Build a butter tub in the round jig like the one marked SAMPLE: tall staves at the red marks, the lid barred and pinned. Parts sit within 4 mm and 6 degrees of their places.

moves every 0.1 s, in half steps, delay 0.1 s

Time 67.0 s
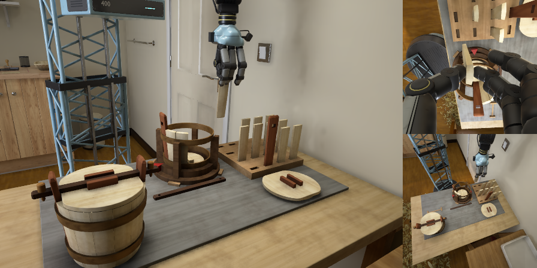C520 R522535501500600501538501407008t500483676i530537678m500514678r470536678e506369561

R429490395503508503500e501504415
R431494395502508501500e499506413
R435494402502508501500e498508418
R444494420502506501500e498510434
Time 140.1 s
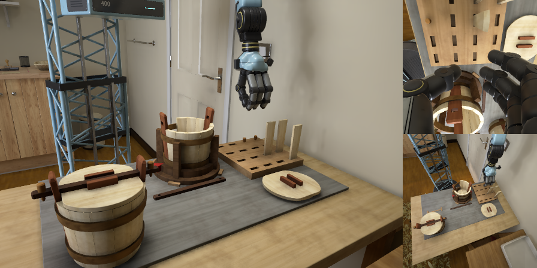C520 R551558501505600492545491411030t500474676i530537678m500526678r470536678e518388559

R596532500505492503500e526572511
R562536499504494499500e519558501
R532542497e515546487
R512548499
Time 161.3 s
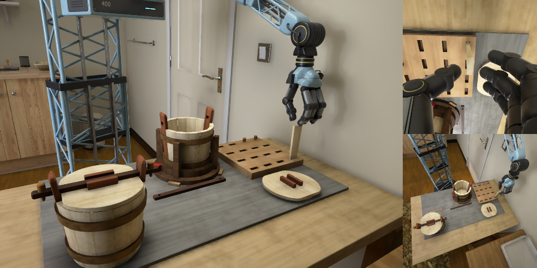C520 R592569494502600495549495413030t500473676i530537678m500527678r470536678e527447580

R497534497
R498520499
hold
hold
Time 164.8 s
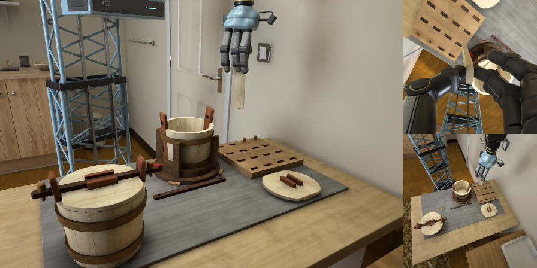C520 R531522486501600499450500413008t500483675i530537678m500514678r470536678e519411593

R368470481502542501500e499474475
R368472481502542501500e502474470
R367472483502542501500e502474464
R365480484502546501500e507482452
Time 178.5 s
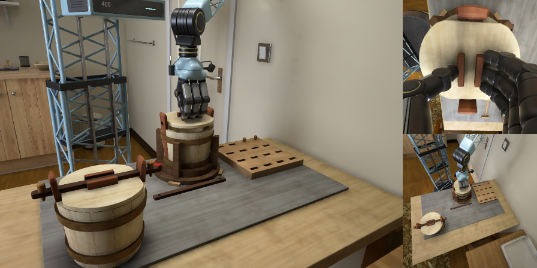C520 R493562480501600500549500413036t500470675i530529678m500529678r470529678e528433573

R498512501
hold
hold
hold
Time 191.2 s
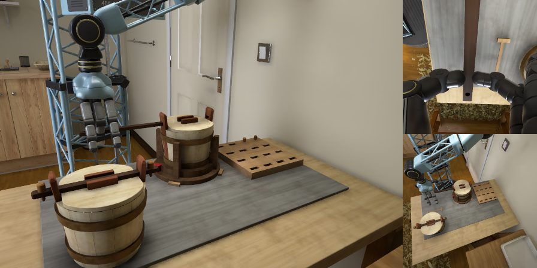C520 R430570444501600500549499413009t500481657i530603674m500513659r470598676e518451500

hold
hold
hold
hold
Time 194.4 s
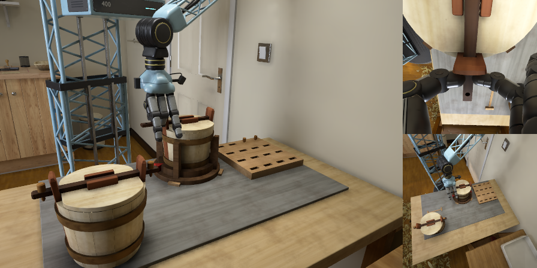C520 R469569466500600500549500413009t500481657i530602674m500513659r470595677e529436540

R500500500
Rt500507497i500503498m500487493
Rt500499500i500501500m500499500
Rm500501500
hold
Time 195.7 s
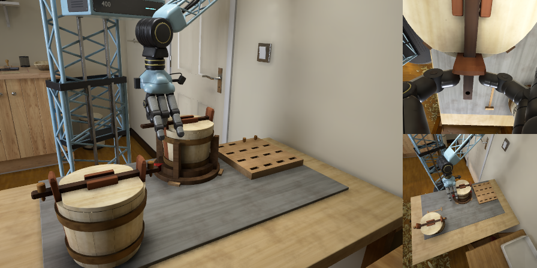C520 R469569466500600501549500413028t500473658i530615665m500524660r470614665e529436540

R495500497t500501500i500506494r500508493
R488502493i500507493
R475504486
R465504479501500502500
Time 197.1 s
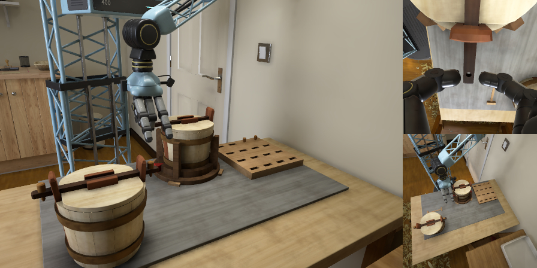C520 R460571461499600501549501413026t500474658i530625657m500523660r470625657e528441532

Rt500504500m500495500
Rt500503500m500495500
Rt500503500m500495500
Rt500503500m500495500
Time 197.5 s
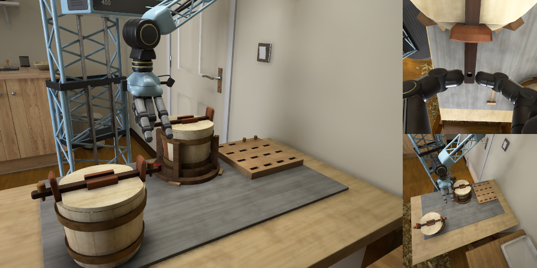C520 R460571461499600501549501413015t500479658i530625657m500518660r470625657e528441532

Rt500500499m500498499r500499501
Rt500503497i500496503m500494496r500495504
Rt500505496i500493506m500490494r500493506
R505500503i500493506r500492506
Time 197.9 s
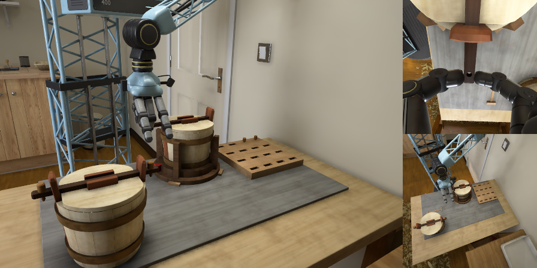C520 R460571461499600501549501413013t500480658i530624658m500516660r470624658e528441532

R514500506t500507497i500492506m500490495r500492506
R524500512i500492506m500490495r500492506
R530500517i500492506r500492505
R532498518500498500500i500492505r500492505
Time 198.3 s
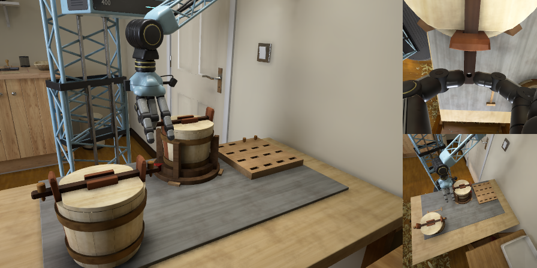C520 R463571462499600501549501413011t500481657i530614665m500515659r470614665e528439534

R529498515i500492505r500492505
R520500511i500493504r500492505e502496520
R507500504i500492504r500492504e501502510
Rr500492504e502502506
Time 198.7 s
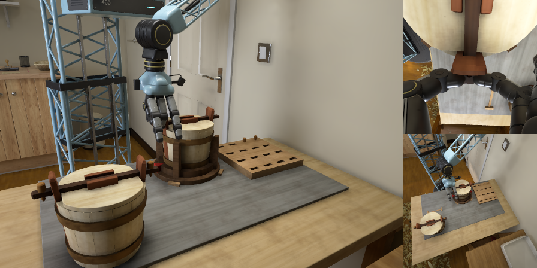C520 R468571466499600501549501413011t500481657i530605671m500515659r470605671e529437540

Ri500494503r500493504
Ri500494503r500495503
Rt500503499i500498501m500494498r500499500
Rt500499500i500503499m500499500r500503498
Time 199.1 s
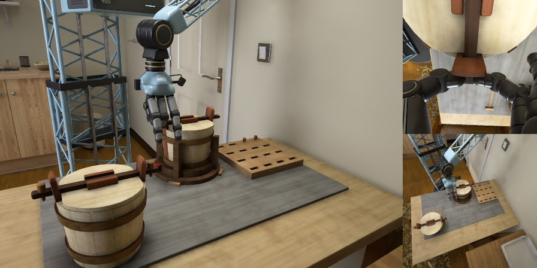C520 R468571466499600501549501413011t500481657i530598675m500515659r470596676e529437540

Ri500504498m500501500
R500500500
Rt500499499m500501499
Rm500501499
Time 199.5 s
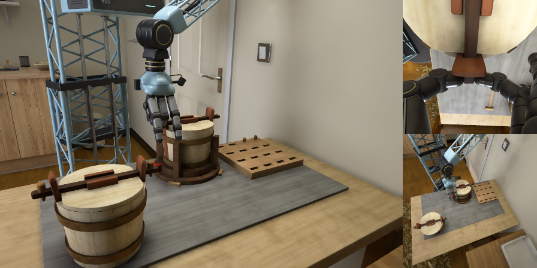C520 R468570466499600501549501413014t500479657i530600674m500516660r470599674e529437540

Rt500495500i500502499m500505499r500502499
Rt500493501i500513492m500508500r500513493
Rt500495501i500516490m500506501r500519489
Rt500498501i500516489r500519488
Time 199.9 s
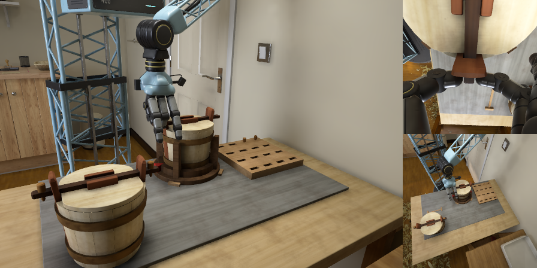C520 R468571466499600501549501413019t500477657i530601673m500519659r470600673e529437540

Ri500513490r500513490
Ri500509493r500508493
R497494497i500506495
R490484494i500503497r500503497
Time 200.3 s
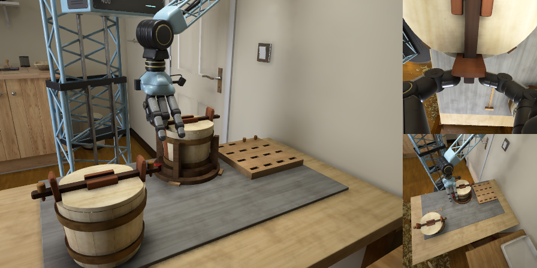C520 R468571466499600501549501413027t500474658i530621660m500524660r470621660e529437540

R487466491
R485446492r500501499
R499432502i500501499e498450515
R520424519e498436544
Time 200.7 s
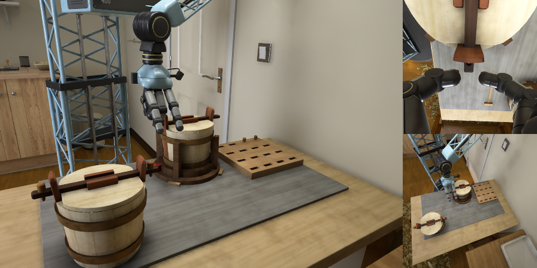C520 R466564464499600501549501413027t500474658i530624657m500524660r470624657e529432539

R549434540500500500500e499430577
R575454560e495432601
R591480574500500500500e491450615
R599498580e487464616
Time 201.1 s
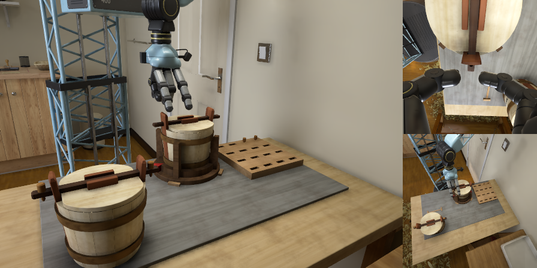C520 R475551472500600500549500413027t500474658i530624657m500524660r470624657e528418553

R599508580e484472606
R599512580499500498500e480476601
R599512578e478478591
R599512580e476480586
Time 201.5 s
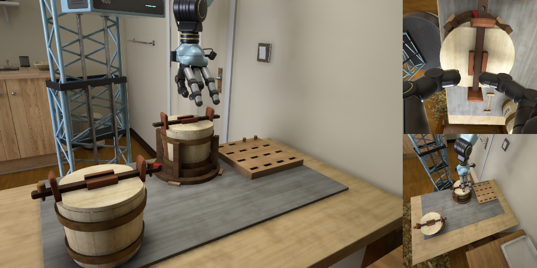C520 R496551488500600500549500413027t500474658i530624657m500524660r470624657e525412576

R599514578498498499500e475486580
R599518578e475492573
R597522579499500498500e477500567
R597528579e481510557
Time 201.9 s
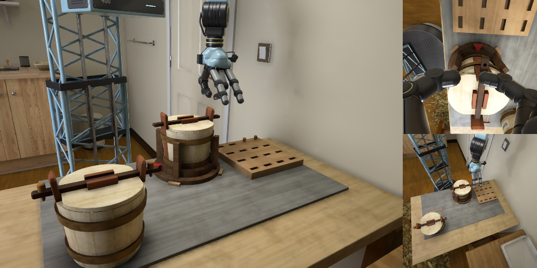C520 R516555504500600498549498413027t500474658i530624657m500524660r470624657e520409593

R594540576499500498500e485522550
R590550570e490538544
R583566566e495550535
R574580558499500496500e499562527
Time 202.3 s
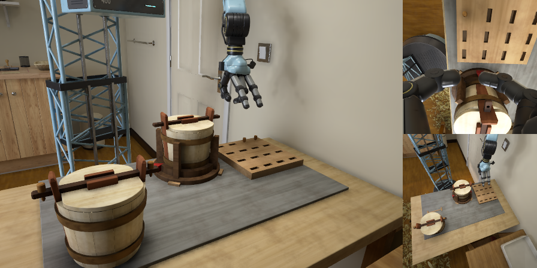C520 R536563520500600498549498413027t500474658i530624657m500524660r470624657e517414604

R562596549e504574515
R546606537e509584502
R530610525e508588498
R516604512499498496500
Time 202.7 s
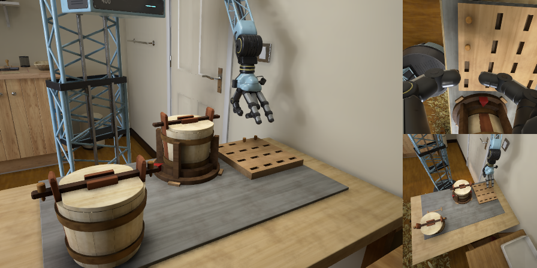C520 R549582531501600497549497413027t500474658i530624657m500524660r470624657e517429607

R505584505
R498558499499500498500
R497532497
hold
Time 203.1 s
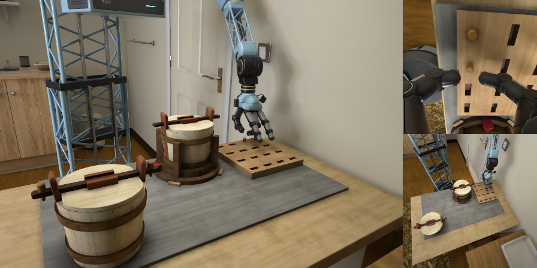C520 R552600533501600497550497413027t500474658i530624657m500524660r470624657e519443605

R499502498
hold
hold
hold
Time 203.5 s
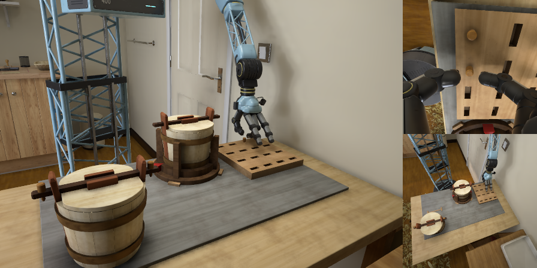C520 R552601533502600497549496413027t500474658i530624657m500524660r470624657e519444604

R496506499499500498500
R495516497498500499500
R495524497e499522502
R498526499e497526505
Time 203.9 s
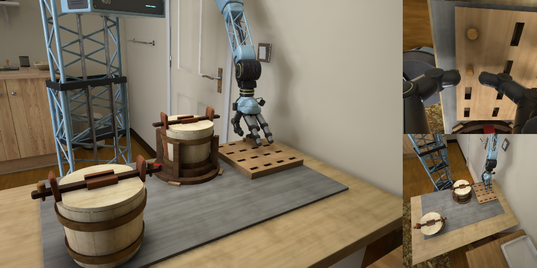C520 R551603533502600496549495413027t500474658i530624657m500524660r470624657e519445604

R498524499
R500516500
R499512498
hold
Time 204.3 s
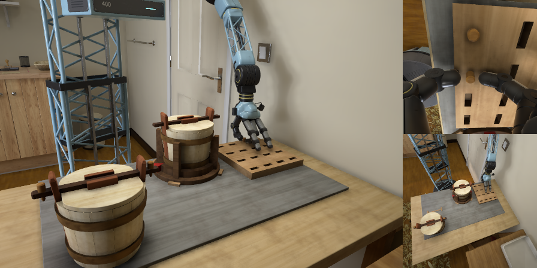C520 R551607533502600496549495413026t500474657i530624657m500524660r470624657e519450604

hold
Rt500500501m500498500
Rt500504501m500495500
hold
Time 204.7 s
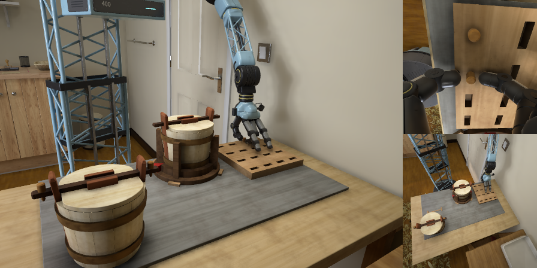C520 R551608533502600496549496413026t500474657i530624657m500523660r470624657e519450603

Rm500495500
Rt500503501m500495500
Rt500503501m500495500
Rm500495500
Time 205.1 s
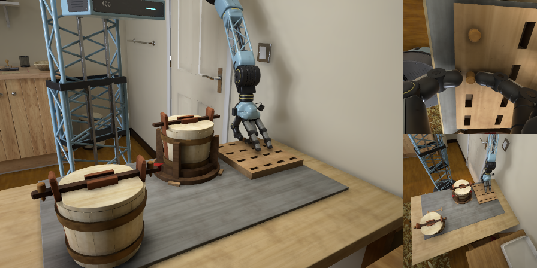C520 R551608533502600496549496413017t500477657i530624657m500518660r470624657e519450603

Rt500503501m500495500
Rt500503501m500501500
Rt500499501m500499500
Rt500501500i500499502m500495498r500498502
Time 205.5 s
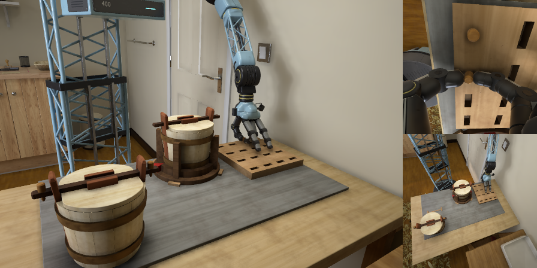C520 R551608532502600496549496413011t500480657i530624657m500514660r470624657e519450603

Rt500503499i500496504m500490495r500495504
R500502500t500505498i500493506m500488494r500493506
R500492500i500493506r500492506
R500478500t500506498i500492506m500489494r500492506
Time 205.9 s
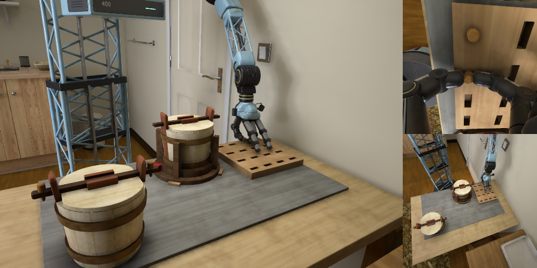C520 R551608532502600496549495413009t500480656i530621660m500513660r470620660e519450603

R500460500t500505499i500492506m500491496r500492506
R498446499t500503500i500492506m500495498r500492505e496456514
R494426493t500502500i500492505m500497499r500492505
R487406485i500492505r500492505e493428512
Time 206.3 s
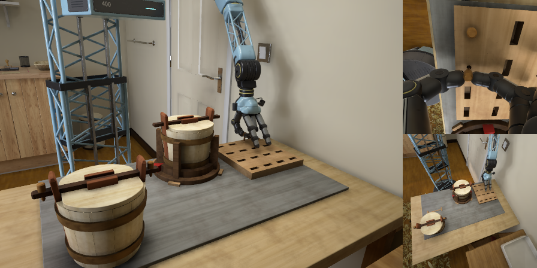C520 R551602532502600496549495413007t500481657i530613666m500511659r470612666e519444605

R472394466t500503499i500493504m500495498r500493504e493420506
R455396450t500504498i500492504m500494497r500493504e497420490
R442408433501500502500m500493496r500492504e505430472
R433422423t500505497i500494503m500492495e508444462
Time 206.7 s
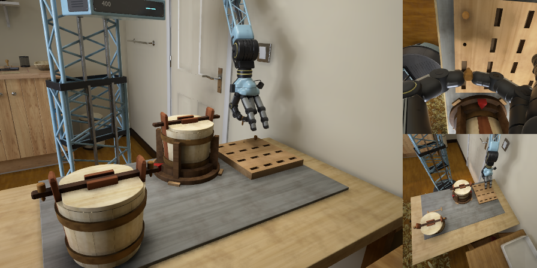C520 R546580527503600495549494413008t500481657i530603672m500512660r470602672e518428606

R426436413501500504500i500494503m500490495r500495503e512460455
R421446410t500506497m500490495r500497502e516470446
R423452409t500507498m500489495e517476443
R426458413e517482441
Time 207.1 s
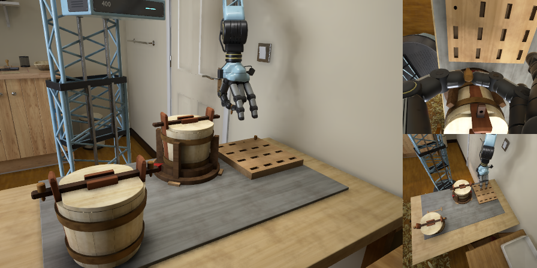C520 R531566510502600496550495413007t500481656i530596676m500511660r470596676e520418597

R436466428r500499500e514488446
R452476447e510492462
R473496470
R488510487t500504498m500492496
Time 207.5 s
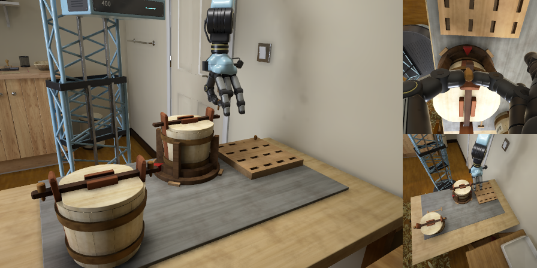C520 R518558495502600496550496413006t500482657i530595676m500512660r470594676e523415586

R496512495t500502499m500495498
Ri500501499r500501500
Ri500502499m500494497r500502499
Rr500502499
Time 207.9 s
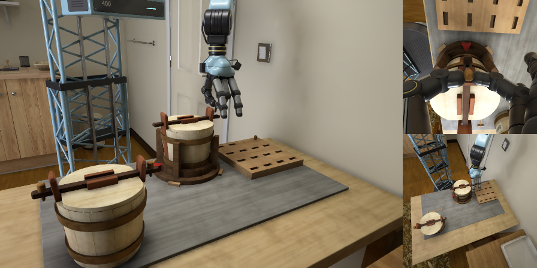C520 R517560493502600496550496413007t500482657i530595676m500512661r470594676e524416584

hold
R498504499502500493500
R493508496506500486500
R492514494506500484500t500503498r500501500
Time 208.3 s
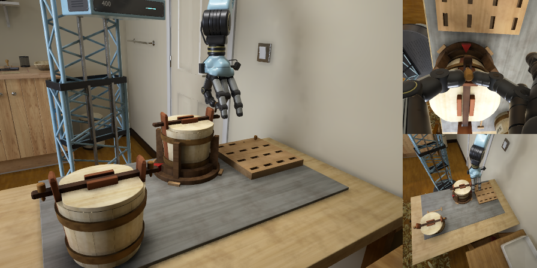C520 R516561493504600497549495413007t500481657i530597675m500512661r470596675e524416583

R495520495503500489500
R498524499503500495500r500499500
R498524501t500503499r500499500
R497522497m500495497
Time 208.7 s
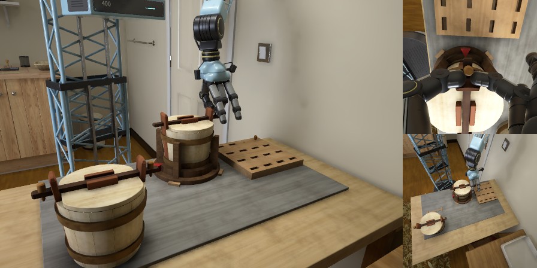C520 R516565493511599500549495413002t500483656i530597675m500508659r470596675e525418577

R493520496t500503500i500499500m500496498e504526501
Rt500502500m500498499e502516501
Rt500502500i500500499m500497500
Rt500502500i500500501m500496499
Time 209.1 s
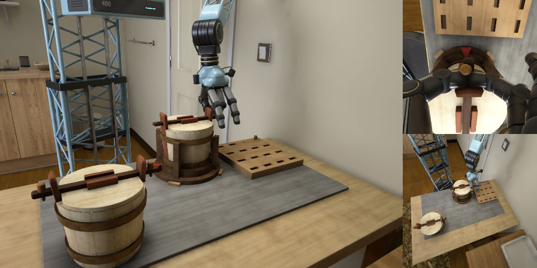C520 R515568492511599500549495413000t500485656i530596676m500506658r470596675e526422577

Ri500499501m500497499r500499501
Rt500503499m500496498
R500502500i500499500m500496498
Rt500499500i500507496m500502499r500507497
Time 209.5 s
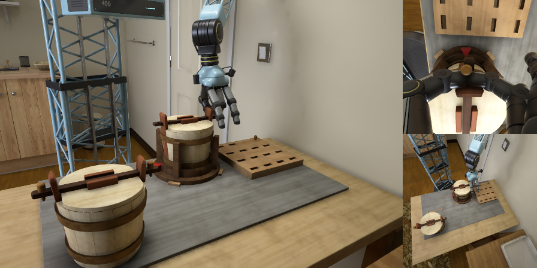C520 R515568492511599500549495413000t500486656i530595676m500505658r470596676e526422577

Rt500491503i500519490m500513502r500518490
Rt500487502i500522487m500520502r500521488
Rt500486502i500520486m500518502r500516489
Rt500486503i500513489r500513490
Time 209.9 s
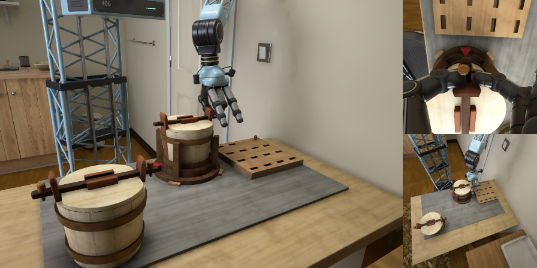C520 R515568492511599500549495413015t500480656i530615665m500518660r470613666e526422577

Rt500488503i500511491r500510492
Rt500490503
Rt500491504i500505496
Rt500499501
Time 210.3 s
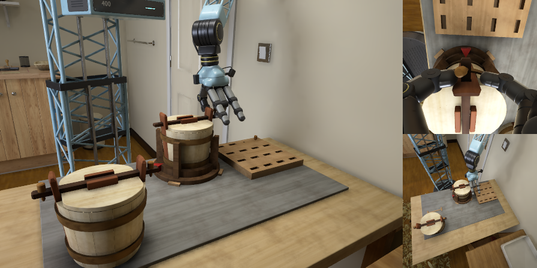C520 R515568492511599500549495413034t500468658i530625657m500526660r470624658e526422577

Rt500504500
Rt500505499
hold
hold
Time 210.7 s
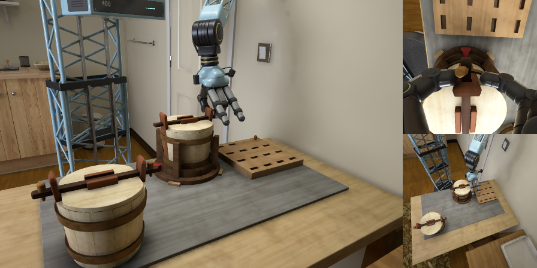C520 R515568492511599500549495413032t500470658i530623658m500526660r470624658e526422577

R500498500496500501500t500501500i500502498
R501496502492500500500
R502494508486502502500
R501494512481502505500
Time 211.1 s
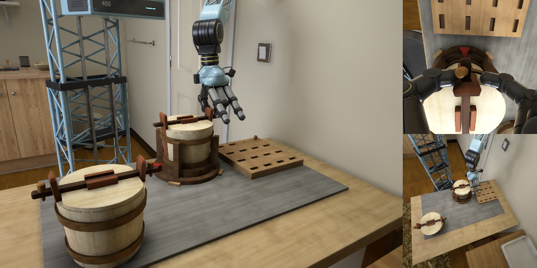C520 R515568492511599496549492413031t500471658i530623659m500526660r470624658e526422579

R504494513475502507500
R503492512469502509500
R505492511467500509500e465520599
R507492509467500509500e464518595
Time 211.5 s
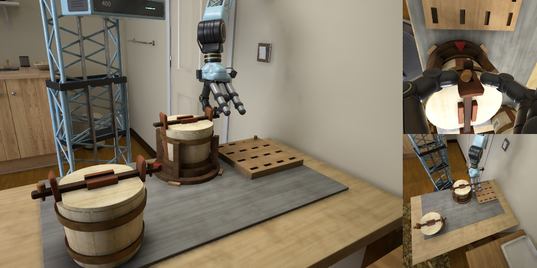C520 R516566494505597478548478415031t500471658i530623659m500526660r470624658e522423594

R507494509469502509500e467514576
R506494507475502507500e473506559
R504496505483500505500
R501498502488500503500
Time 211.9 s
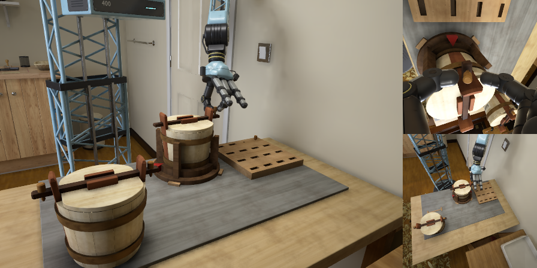C520 R517565495500592460549465420031t500471658i530623659m500526660r470624658e515426610

R500500500
hold
hold
Rt500503500i500502498m500497500
Rt500505500m500495500
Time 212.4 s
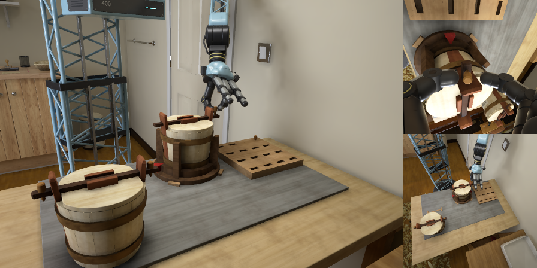C520 R517565496499590457550463421031t500471658i530623659m500526660r470624658e514426613

hold
Rt500504500m500495500
Rt500503500m500495500
Rt500503500m500495500
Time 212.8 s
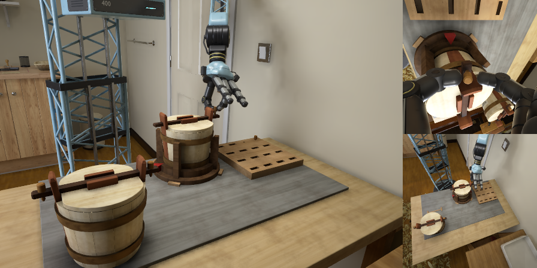C520 R517565496499590457550463421021t500476658i530622660m500520660r470624658e514426613

Rt500504499m500495500
Rt500504499m500495500
Rt500504499m500495500
Rt500504500m500495500
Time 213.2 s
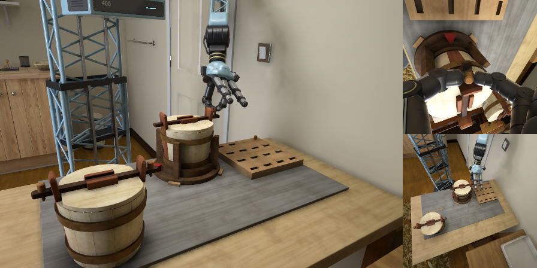C520 R517565496499590457550463421012t500479658i530622660m500515660r470624658e514426613

Rt500500499m500498498r500501499
Rt500503498i500499500m500494496r500498502
Rt500505496i500496504m500490493r500494505
Rt500506496i500493506r500491508
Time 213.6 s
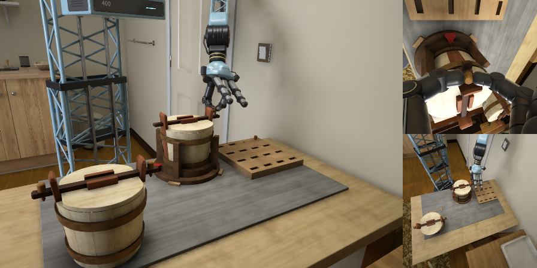C520 R517565496499590457550463421010t500480658i530620661m500513659r470622659e514426613

Rt500507497i500493505m500490495r500491507
Ri500493505m500490496r500492506
Ri500493505r500493505
Ri500493505
